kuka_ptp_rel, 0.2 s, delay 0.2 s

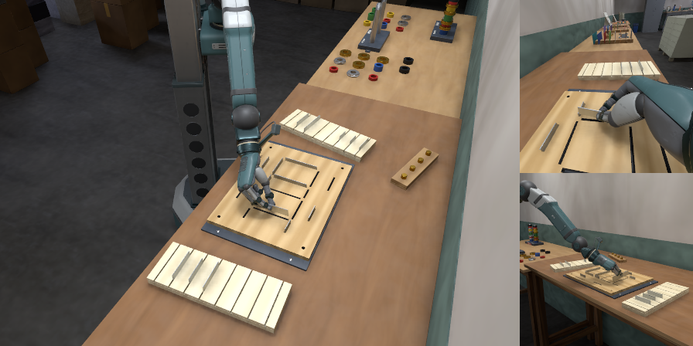R joints 85 65 75 -13 61, 165 -754 51, 57 -40 -72, -63 -77 -6, 0, tips 17 42 124, 17 54 125, 6 45 63. Torso joints 708. Base. Camera 111 -1440 769, 3 75 -66, 100 -5 0

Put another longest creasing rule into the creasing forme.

PTP_REL {A1 -0.06, A2 0.20, A3 -0.17, A4 -0.26, A5 -1.94}
